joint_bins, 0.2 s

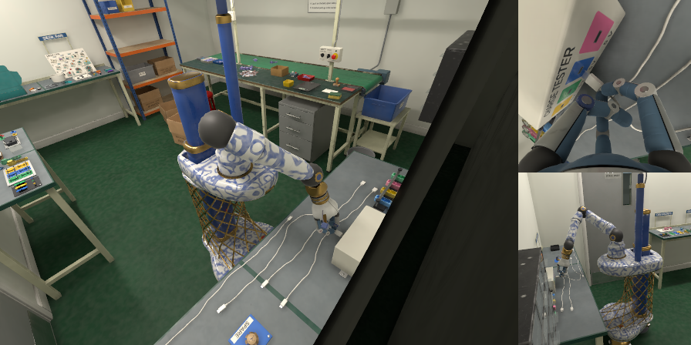R joints 48 56 61 123 82 -35 75, 532 35 49, 38 11 -92, -92 -4 -38, 12, tips 0 28 103, 7 -1 135, -7 -1 135. Torso joints 523. Base. Camera 724 -497 759, -56 54 -63, 73 68 -7

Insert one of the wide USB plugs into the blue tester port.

127 129 128 126 130 128 126 26 128 128 128 128 128 128 128 128 128 128 128 128 128
